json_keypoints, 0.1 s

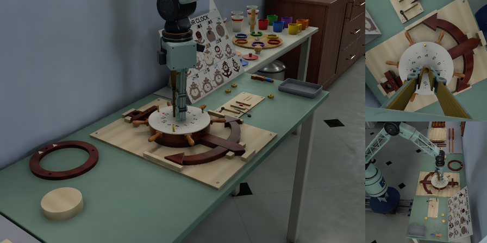R 893 -35 78, 0 0 -100, -81 59 0, 20. Base. Camera 175 898 657, 53 -71 -46, -80 -60 -1
{"arm": {"points": [893.5, -34.5, 197.6, 909.5, -46.5, 77.6, 877.3, -23.2, 77.6]}, "base": [0.0, 0.0, 0.000]}

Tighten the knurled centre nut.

{"arm": {"points": [893.5, -34.6, 196.6, 903.6, -49.7, 76.7, 883.3, -19.9, 76.6]}, "base": [-0.1, 0.0, 0.000]}
